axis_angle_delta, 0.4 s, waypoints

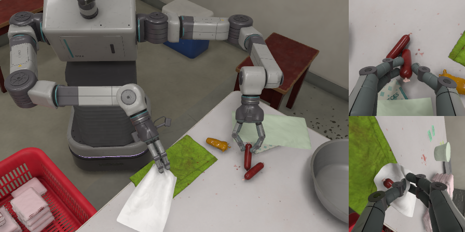R 776 253 93, 65 39 -66, 66 15 74, 0, tips 0 -3 146, 12 6 148, -12 6 147. L 689 549 59, 59 -1 -81, -29 -94 -20, 16, tips 0 17 146, 12 -13 146, -12 -19 147. Camera 1363 205 948, -68 9 -73, 8 100 4

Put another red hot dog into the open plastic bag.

right position: 0.0 0.0 0.0; thumb: 0.0 1.5 -0.8; index: 0.0 -1.2 -0.6; middle: 0.0 -1.2 -0.6
left position: -0.2 -1.7 2.1; rotation: -0.62 -0.72 -0.31 4.8; gripper: 0.1; thumb: 0.0 -0.4 -0.1; index: 0.0 0.0 -0.1; middle: 0.0 0.4 -0.1
